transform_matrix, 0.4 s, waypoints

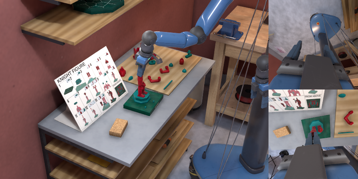R 633 -147 1063, 14 -15 -98, -71 -70 0, 8. L 132 215 1010, -7 1 -100, 0 -100 -1, 78. Base. Camera 1271 1484 2170, -29 -77 -57, -94 34 1
right matrix: 0.686 -0.714 0.143 0.633 -0.699 -0.701 -0.146 -0.147 0.204 0.000 -0.979 1.063; gripper: 0.008
left matrix: 0.997 0.001 -0.073 0.132 0.002 -1.000 0.008 0.215 -0.073 -0.008 -0.997 1.010; gripper: 0.078
base: 0.000 0.000 0.000

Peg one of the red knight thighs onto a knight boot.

right matrix: 0.680 -0.720 0.142 0.632 -0.705 -0.694 -0.147 -0.146 0.204 0.000 -0.979 1.056; gripper: 0.000
